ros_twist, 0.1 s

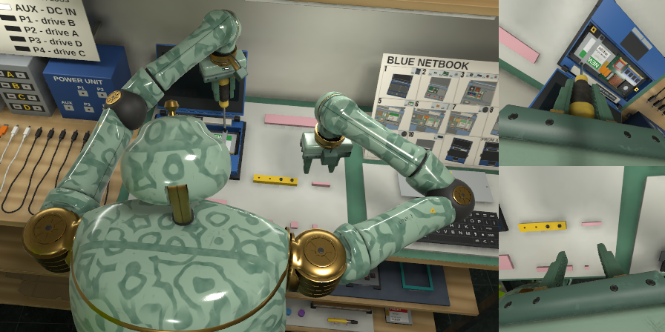R 418 -268 971, 6 2 -100, 17 -98 -1, 52. L 605 -9 1012, -1 -1 -100, -41 91 0, 29. Base. Camera -246 -124 1842, 60 3 -80, 8 -100 3

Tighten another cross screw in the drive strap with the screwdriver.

right_twist: {linear: {x: 0.000, y: 0.000, z: 0.000}, angular: {x: 0.00, y: 0.00, z: 0.00}}
right_gripper: {position: 0.052}
left_twist: {linear: {x: -0.003, y: -0.011, z: 0.000}, angular: {x: 0.00, y: -0.03, z: -1.96}}
left_gripper: {position: 0.000}
cmd_vel: {linear: {x: 0.000, y: 0.000}, angular: {z: 0.00}}
